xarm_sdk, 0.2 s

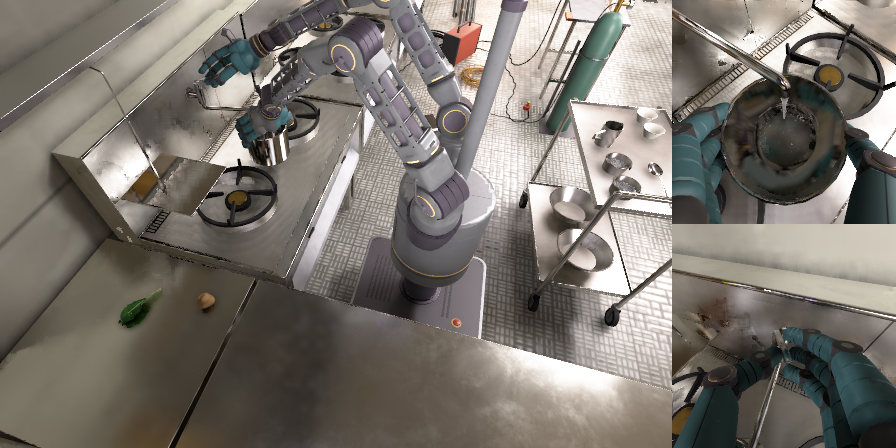R 1026 -186 1167, 81 34 -47, 39 -92 0, 9, tips 0 -17 229, 37 11 232, 0 21 235, -37 10 232. L 794 -144 987, 43 -44 -79, -72 -70 0, 174, tips 0 103 233, 37 -97 235, 0 -99 235, -37 -99 234. Camera 85 1042 1995, 20 -60 -78, -95 -30 -2
right.set_servo_cartesian([1026.2, -185.5, 1167.4, 180.0, -62.0, 22.8])
right.set_gripper_position(38)
right.move_thumb(0.0, -16.5, 229.3)
right.move_index(36.8, 11.3, 232.1)
right.move_middle(0.0, 20.7, 235.5)
right.move_ring(-36.8, 9.8, 232.1)
left.set_servo_cartesian([793.8, -143.6, 986.8, 179.8, -37.9, -45.8])
left.set_gripper_position(733)
left.move_thumb(0.0, 103.2, 232.6)
left.move_index(36.8, -97.4, 234.6)
left.move_middle(0.0, -99.1, 234.9)
left.move_ring(-36.8, -98.9, 234.5)

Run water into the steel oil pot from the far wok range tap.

right.set_servo_cartesian([1031.9, -191.5, 1168.4, 179.8, -62.0, 22.5])
right.set_gripper_position(1)
right.move_thumb(0.0, -11.0, 226.9)
right.move_index(36.9, 11.4, 232.1)
right.move_middle(0.0, 9.3, 231.1)
right.move_ring(-36.9, 8.8, 232.1)
left.set_servo_cartesian([793.5, -143.2, 988.2, 179.7, -37.9, -45.8])
left.set_gripper_position(671)
left.move_thumb(0.0, 75.3, 237.0)
left.move_index(36.9, -81.3, 236.2)
left.move_middle(0.0, -82.1, 237.1)
left.move_ring(-36.9, -79.9, 236.8)
